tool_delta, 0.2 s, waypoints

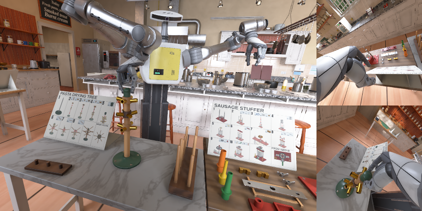R -129 119 642, 7 100 -2, -93 7 35, 14, tips 15 29 134, 20 70 135, 7 48 67, -11 46 60. L 531 -33 867, 0 100 0, -26 0 97, 24, tips 14 -23 134, 17 -78 135, 7 -47 80, -11 -43 71. Base. Camera 471, 2 27 96, 100 -6 0

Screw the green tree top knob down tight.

R502499500500503548486t504529490i501474490m500500501r500500500 L501500500500500500501t500500500i499499500m500500500r500500500 B500500500
